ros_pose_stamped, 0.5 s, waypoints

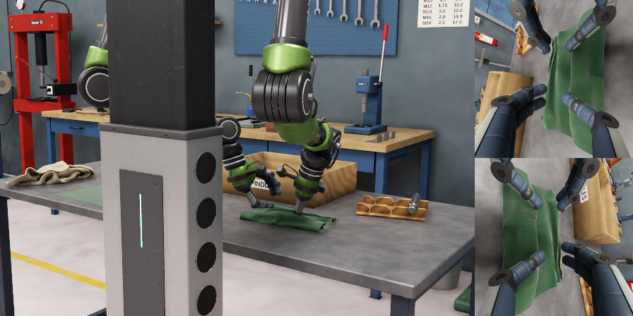R 352 -69 65, 62 49 -62, 68 7 73, 23, tips 0 -21 146, 12 20 147, -12 20 147. L 342 22 65, 70 -35 -62, -68 -7 -73, 23, tips 0 21 146, 12 -19 146, -12 -19 146. Base. Camera -1011 -862 458, 79 59 -17, 60 -80 0
right_pose: {position: {x: 0.3520, y: -0.0690, z: 0.0646}, orientation: {x: 0.536, y: 0.723, z: 0.421, w: 0.114}}
right_gripper: {position: 0.0232}
right_thumb: {thumb_x: 0.0000, thumb_y: -0.0205, thumb_z: 0.1456}
right_index: {index_x: 0.0115, index_y: 0.0198, index_z: 0.1470}
right_middle: {middle_x: -0.0115, middle_y: 0.0197, middle_z: 0.1470}
left_pose: {position: {x: 0.3421, y: 0.0223, z: 0.0649}, orientation: {x: -0.608, y: 0.665, z: -0.406, w: 0.154}}
left_gripper: {position: 0.0227}
left_thumb: {thumb_x: 0.0000, thumb_y: 0.0205, thumb_z: 0.1457}
left_index: {index_x: 0.0115, index_y: -0.0191, index_z: 0.1464}
left_middle: {middle_x: -0.0115, middle_y: -0.0195, middle_z: 0.1464}
base: {forward: 0.0000, left: 0.0000, turn_left: 0.000}

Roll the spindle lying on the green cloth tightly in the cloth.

right_pose: {position: {x: 0.3522, y: -0.0696, z: 0.0489}, orientation: {x: 0.536, y: 0.723, z: 0.420, w: 0.114}}
right_gripper: {position: 0.0233}
right_thumb: {thumb_x: 0.0000, thumb_y: -0.0208, thumb_z: 0.1457}
right_index: {index_x: 0.0115, index_y: 0.0197, index_z: 0.1471}
left_pose: {position: {x: 0.3417, y: 0.0223, z: 0.0485}, orientation: {x: -0.607, y: 0.665, z: -0.406, w: 0.153}}
left_gripper: {position: 0.0230}
left_thumb: {thumb_x: 0.0000, thumb_y: 0.0213, thumb_z: 0.1458}
left_index: {index_x: 0.0115, index_y: -0.0199, index_z: 0.1463}
left_middle: {middle_x: -0.0115, middle_y: -0.0190, middle_z: 0.1463}
base: {forward: 0.0001, left: 0.0000, turn_left: 0.000}
